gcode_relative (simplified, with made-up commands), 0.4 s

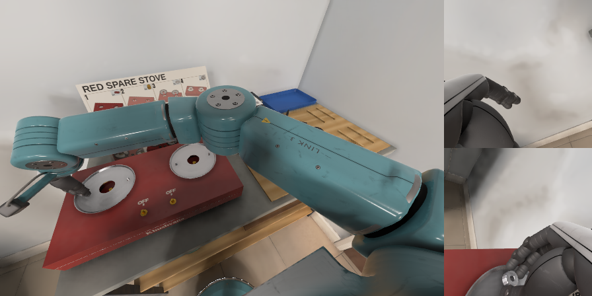R 500 237 918, 0 0 -100, 71 70 0, 19, tips 14 30 124, 24 63 125, 6 64 125. L 543 513 1007, 0 0 -100, -95 -31 0, 96, tips 15 12 123, 24 -102 126, 6 -107 125. Base. Head -23 46. Camera 180 -31 1274, 64 -27 -72, -39 -92 0

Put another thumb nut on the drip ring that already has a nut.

T1 G91 G1 X-0.8 Y-29.1 Z23.3 A0.0 B0.0 C0.6 S22.4
T1 M100 (thumb) -0.1 -1.0 0.0
T1 M100 (index) 0.0 0.9 0.5
T1 M100 (middle) 0.0 1.3 0.0
